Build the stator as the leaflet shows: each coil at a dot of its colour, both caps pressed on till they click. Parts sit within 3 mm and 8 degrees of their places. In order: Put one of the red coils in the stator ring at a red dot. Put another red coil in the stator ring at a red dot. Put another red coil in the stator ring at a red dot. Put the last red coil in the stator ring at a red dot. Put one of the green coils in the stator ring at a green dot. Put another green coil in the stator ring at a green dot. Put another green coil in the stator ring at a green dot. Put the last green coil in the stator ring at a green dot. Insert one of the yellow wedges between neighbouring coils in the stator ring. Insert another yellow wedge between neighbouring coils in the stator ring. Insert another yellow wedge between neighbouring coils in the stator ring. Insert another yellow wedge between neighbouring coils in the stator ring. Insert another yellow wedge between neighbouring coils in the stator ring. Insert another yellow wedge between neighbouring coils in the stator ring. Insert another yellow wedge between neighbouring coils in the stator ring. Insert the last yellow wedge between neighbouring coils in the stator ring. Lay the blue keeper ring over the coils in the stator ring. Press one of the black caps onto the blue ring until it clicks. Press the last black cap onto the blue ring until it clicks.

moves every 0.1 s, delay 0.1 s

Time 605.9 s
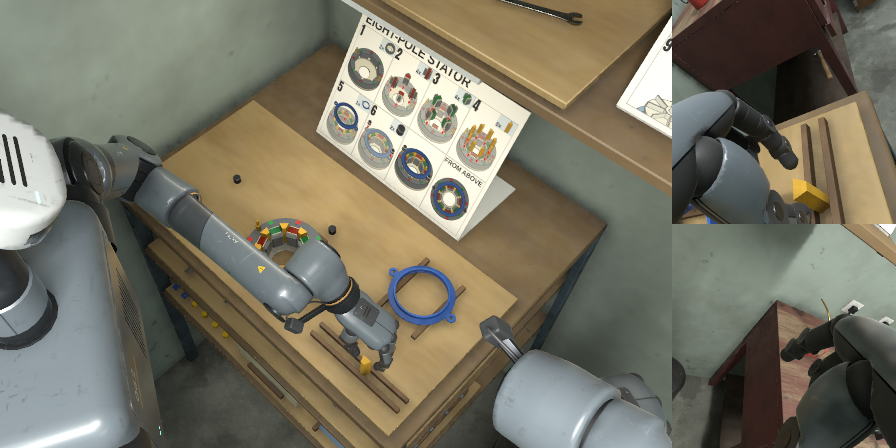C555 R561679313501600500595499530071t517487622i529605624m506544575r487540567e498659231 L511784383500600500409500542014t517476624i525434625m506456575r487460566e412725437

L500504500t500496500i499505500
Lt500496500i499505500
Lt500496500i499506500
L500499500t500496500i499506500
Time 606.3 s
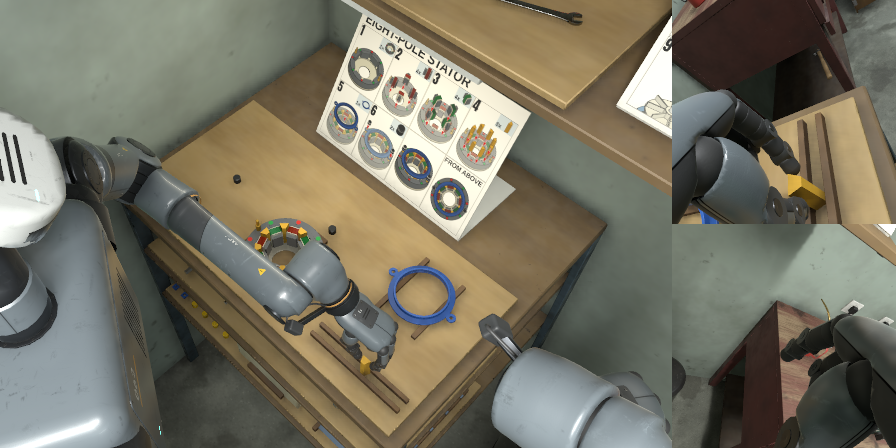C555 R561679313501600500595499530071t517487622i529605624m506544575r487540567e498659231 L511786383500600500409500542008t517472624i525439625m506456575r487460566e412725437

Lt500495500i499506500
Lt501497499i500504498
Lt501493498i499507497m500500498r500500499
Lt502489496i499511495m500500497r500500497
